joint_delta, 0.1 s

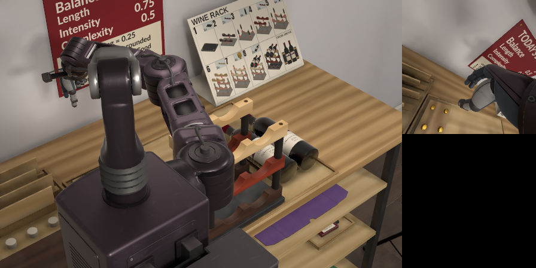R joints 89 30 -98 51 -111 54 -135, 704 -245 313, 1 0 -100, 97 -25 1, 33, tips 12 16 104, 20 62 105, 6 62 105, -9 34 56, -18 33 50. Torso joints 866. Base. Camera -537 329 1209, 62 -50 -61, -63 -78 -1

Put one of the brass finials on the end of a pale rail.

R500499500500500500501501t500499500i500500500r500500500l501500499
